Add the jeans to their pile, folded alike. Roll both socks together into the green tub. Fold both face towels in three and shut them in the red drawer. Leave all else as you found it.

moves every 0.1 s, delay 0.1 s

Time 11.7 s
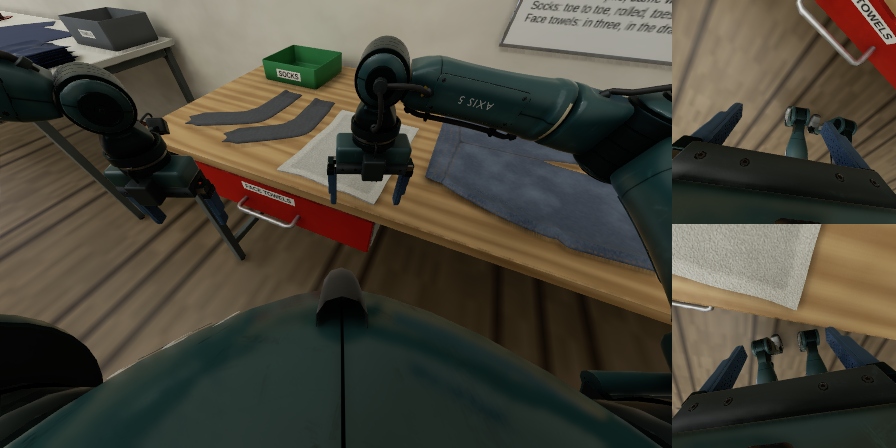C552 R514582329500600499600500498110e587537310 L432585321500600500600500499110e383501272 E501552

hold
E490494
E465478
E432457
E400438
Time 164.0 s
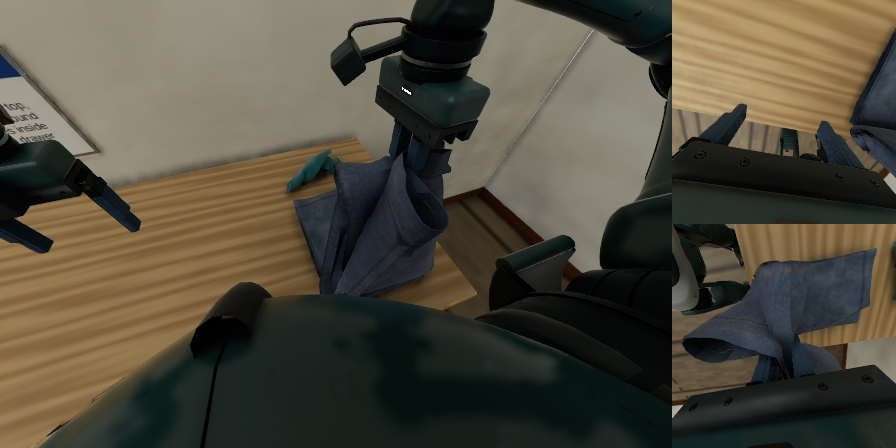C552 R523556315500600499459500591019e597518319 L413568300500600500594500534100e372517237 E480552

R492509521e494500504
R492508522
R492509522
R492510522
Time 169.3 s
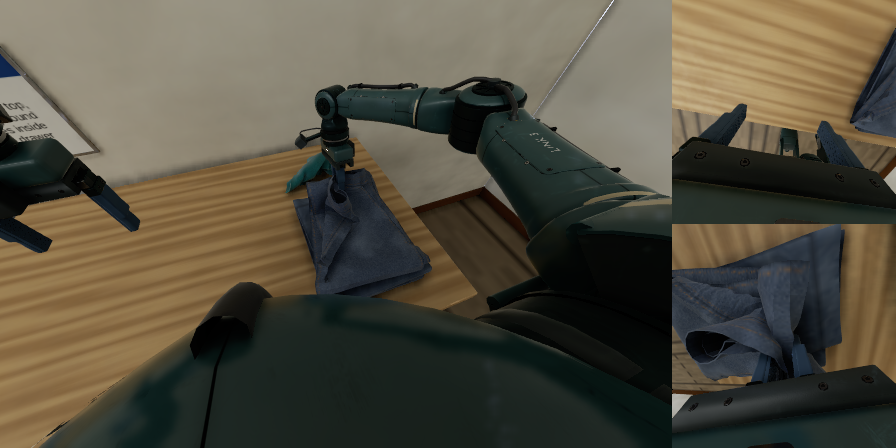C552 R502614372508598480464522591019e556544336 L413568300500600500594500534100e372517237 E480552

R496523509498501499500
R497523508498501499500
R497522507498501499500
R498514503
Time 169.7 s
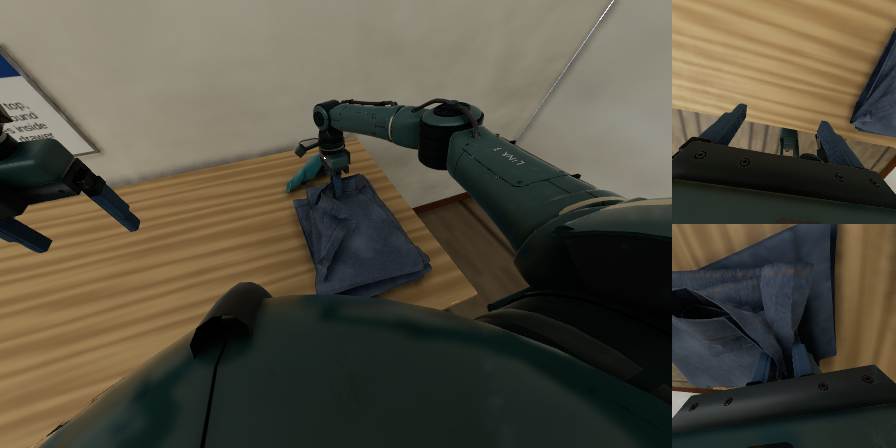C552 R500624377509597477466525591019e545551335 L413568300500600500594500534100e372517237 E480552

R500507500
hold
hold
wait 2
R501504498
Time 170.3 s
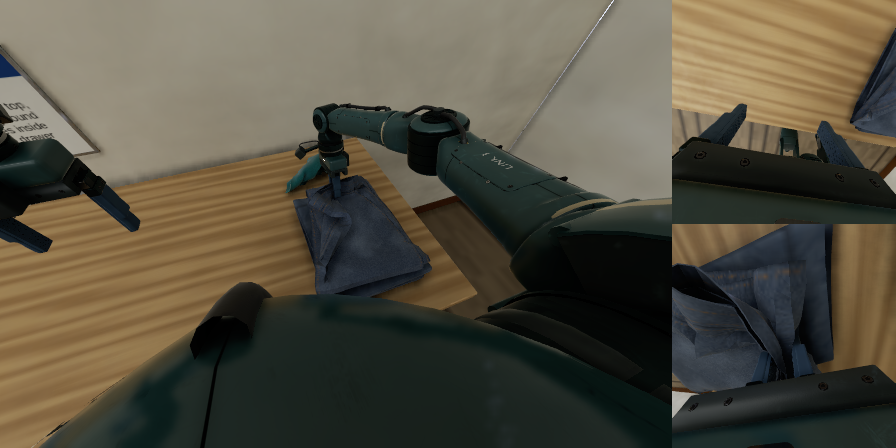C552 R500625378509597477466525591019e541553334 L413568300500600500594500534100e372517237 E480552

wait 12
R501503498500500500506
R501502498501500500514
R500501499502501501500
R500498500502501501518
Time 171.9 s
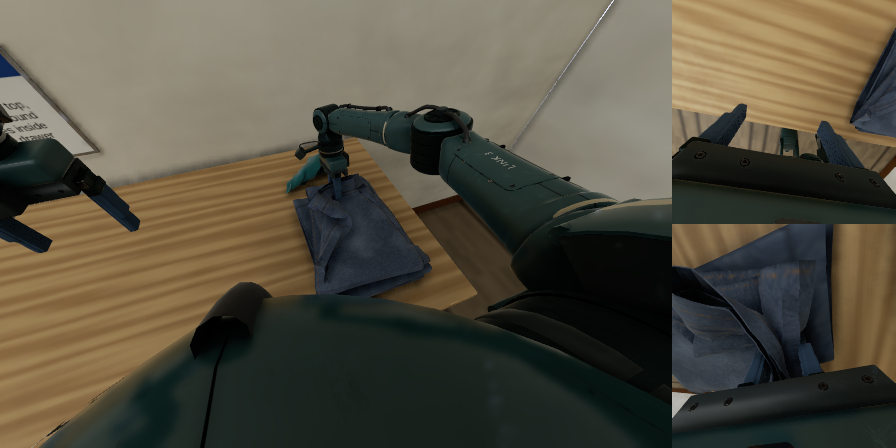C552 R500626377508597478466524591033e542553334 L413568300500600500594500534100e372517237 E480552

R500496500502500501500
R500496501502500501500e505493502
R498495506505500502500
R496494510508500502500
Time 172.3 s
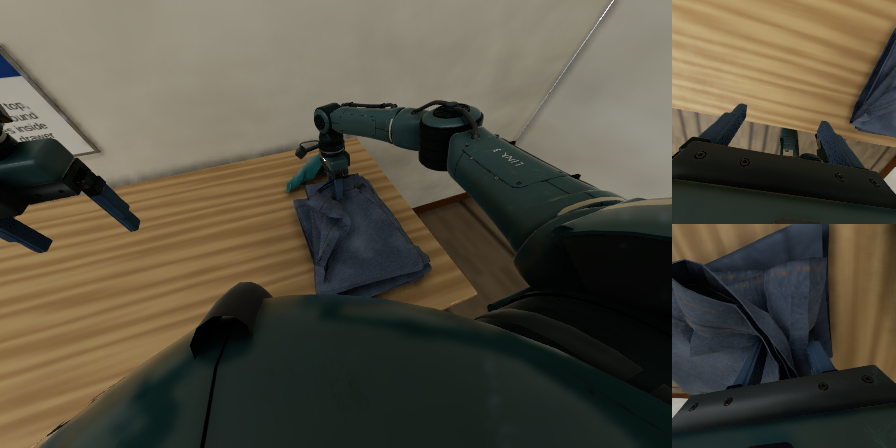C552 R500624379506598483466518592050e546550335 L413568300500600500594500534100e372517237 E480552

R496493512509500503500
R496490512508500503500
R497481508507500503500
R499471502505500502500
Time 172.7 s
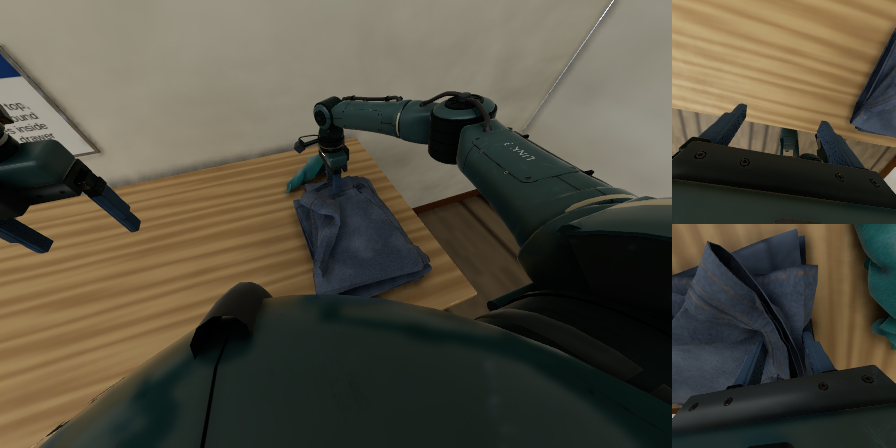C552 R498621383503600493466507594050e549548336 L413568300500600500594500534100e372517237 E480552

R500465500505500502500
R502467499504500502500
R512479493e524484499
R522491486
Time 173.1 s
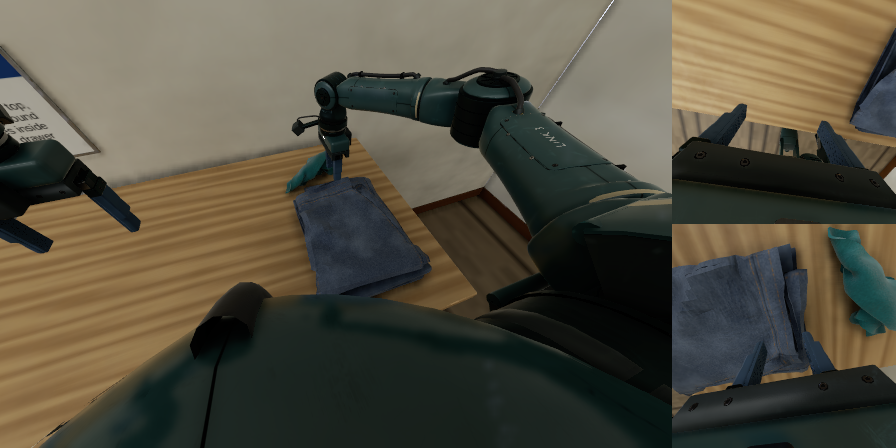C552 R499607383500600500466500594050e556541336 L413568300500600500594500534100e372517237 E480552

R527497483
R528497483
R528497483
R528497483
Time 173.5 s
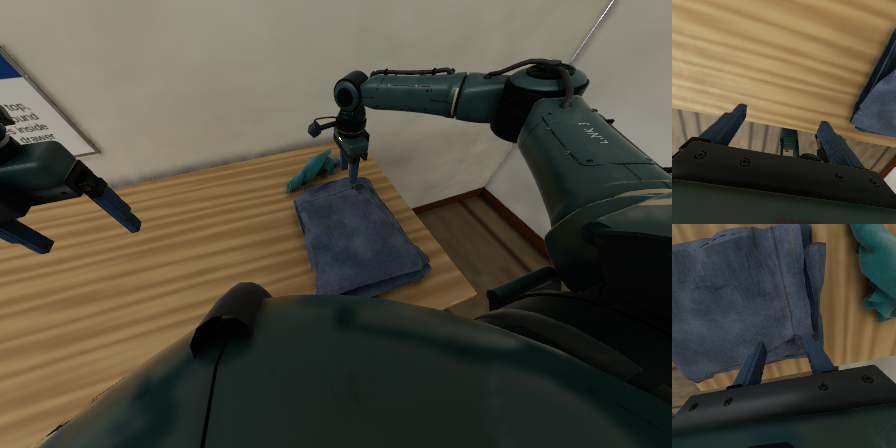C552 R510605376500600500466500594050e570538334 L413568300500600500594500534100e372518237 E480552

R528497483
R528496483
R528496483
R526497484
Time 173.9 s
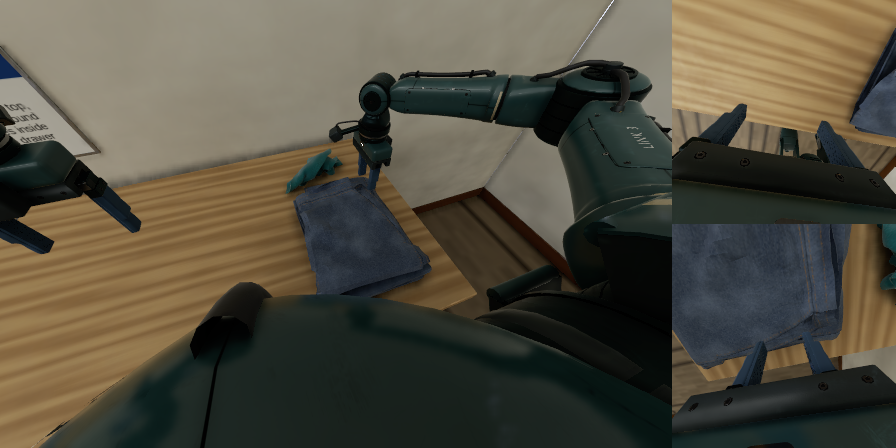C552 R522604368500600500466500594050e584537330 L413568300500600500594500534100e372518237 E480552

R516499490
R505500496
hold
hold
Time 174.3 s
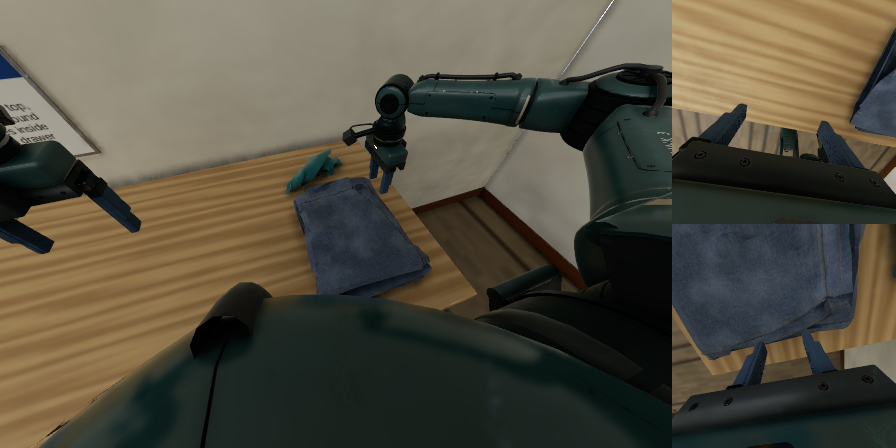C552 R528603365500600500466500594050e592537326 L413568300500600500594500534100e372518237 E480552

hold
hold
B504500500
B514499501
B524498502
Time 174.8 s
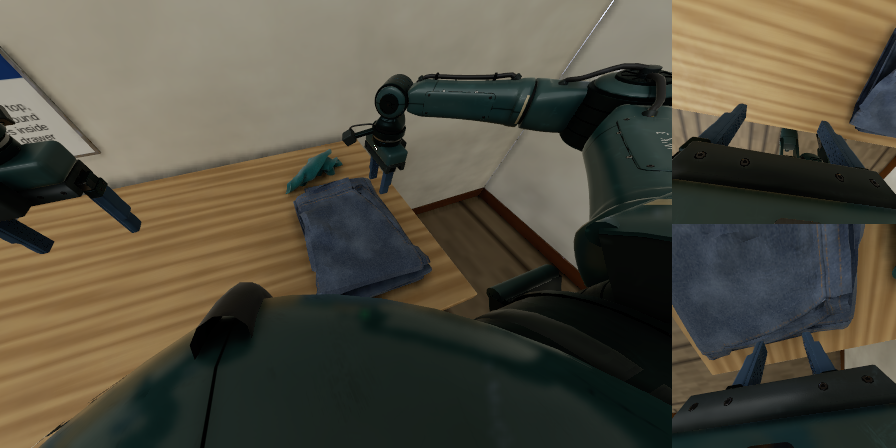C552 R528603365500600500466500594050e592537327 L413568300500600500594500534100e372518238 E480552

B524498502
B513499501
hold
hold
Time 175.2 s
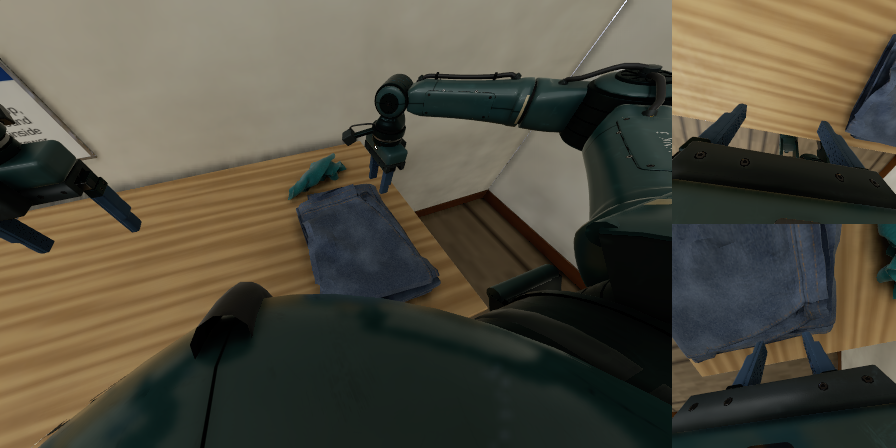C552 R528604364500600499466501594050e592537325 L413569300500600499594500534100e372517236 E480552

hold
hold
hold
hold
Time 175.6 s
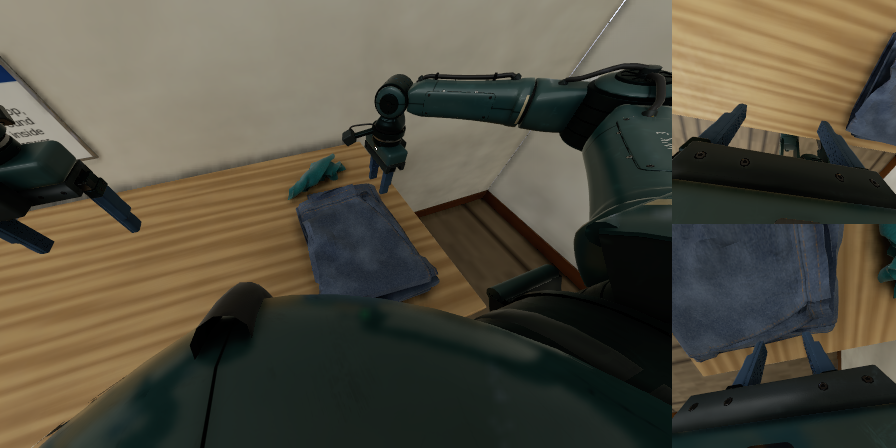C552 R528603365500600500466500594050e592537326 L413568300500600500594500534100e372517237 E480552

R494492507504495496500
R488485515508490493504
R485481519510488491500
R486481519511488491504
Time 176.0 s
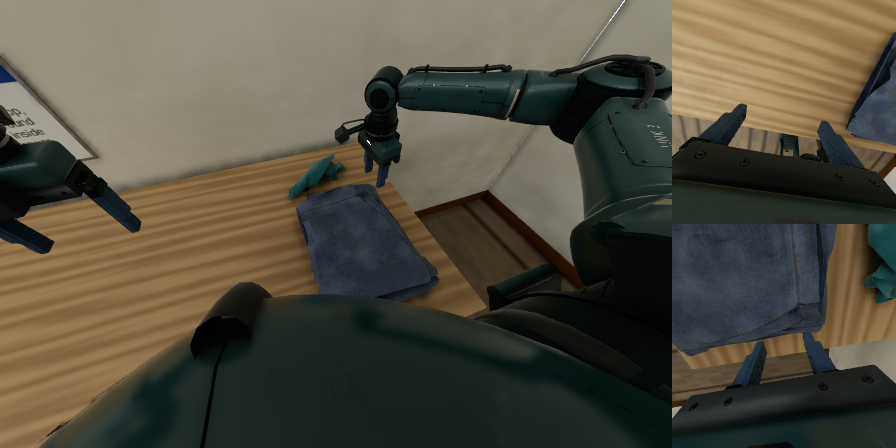C552 R525599369506600508457496590054e588535328 L413568300500600500594500534100e372517237 E480552

R487481518511488491500
R487481518510488491500
R486481519510488491500
R485481519510488491504
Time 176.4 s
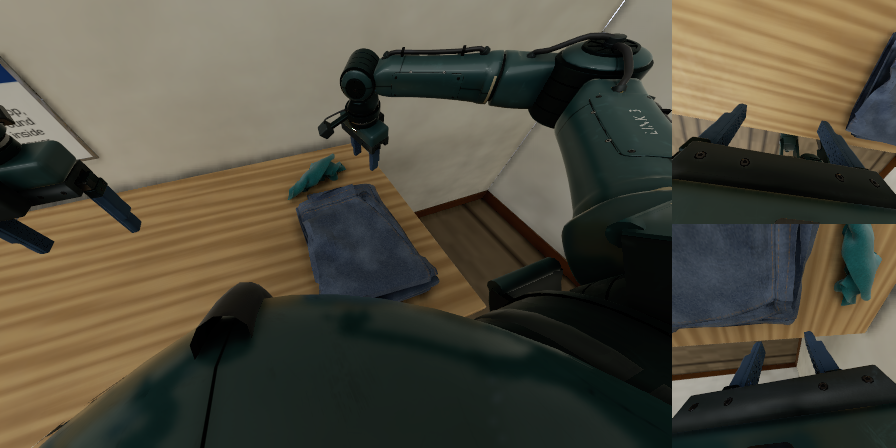C552 R519591377516596525440490580056e579531331 L413568300500600500594500534100e372517237 E480552

R485481518510488491500
R485482519510488491503e481487503
R483486524511487491500
R481490530511487491503
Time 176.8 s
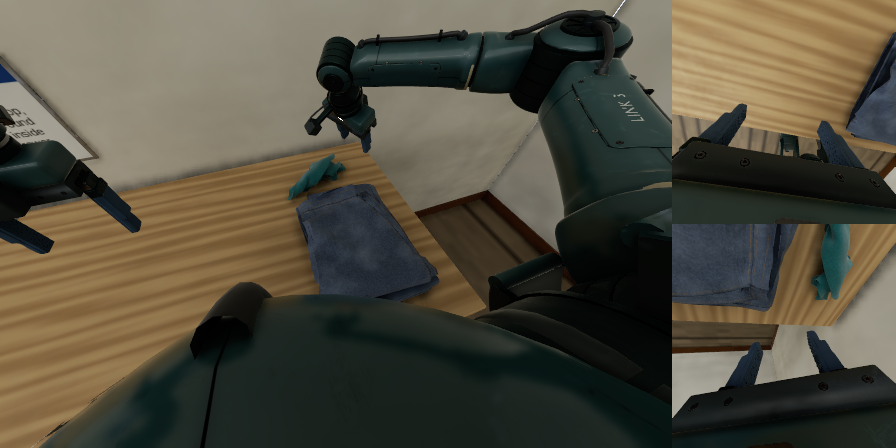C552 R512584385523588542425488566063e571527333 L413568300500600500594500534100e372517237 E480552

R481493533510488491500
R481493533510488491503
R481493533510488491500
R480493533510488491503
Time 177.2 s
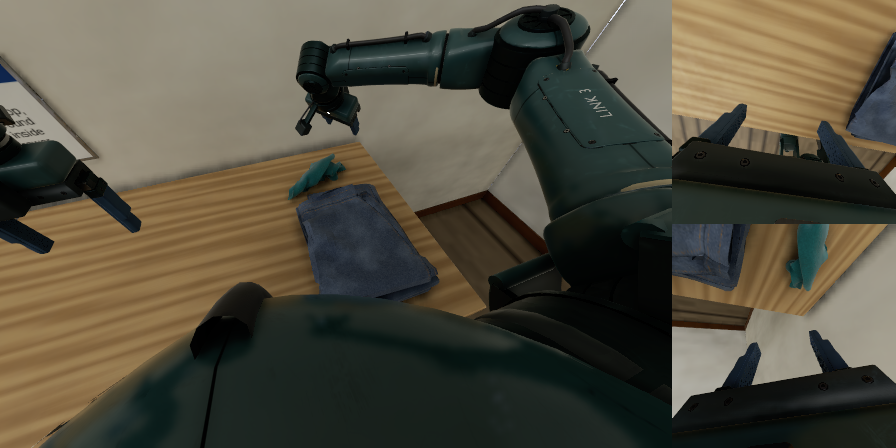C552 R504580399524577559413490549069e560526335 L413568300500600500594500534100e372517237 E480552

R480494533511487491500e476499500
R480494532511487492503e477501500
R480492532510488492500
R481494530509489492500
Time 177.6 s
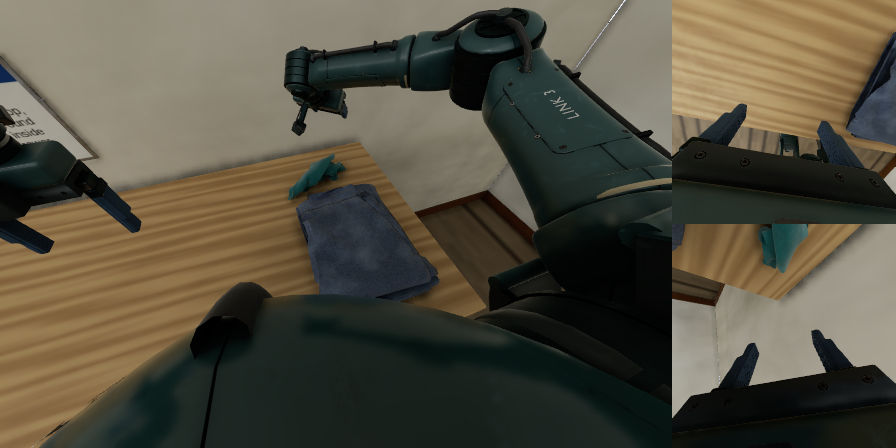C552 R495577413521564574405496531075e549526335 L413568300500600500594500534100e372517237 E480552

R488496518506492495500
R495499506
hold
hold
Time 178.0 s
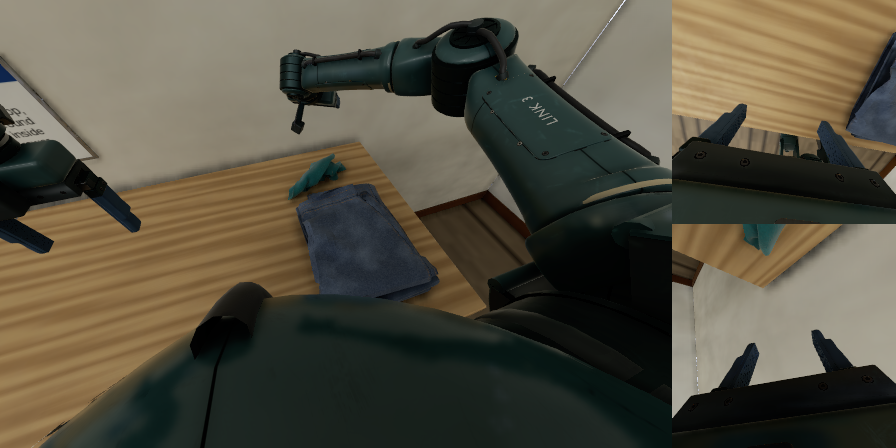C552 R491576419518557580402500522075e543528335 L413568300500600500594500534100e372517237 E480552

hold
hold
R501501500
R501502501
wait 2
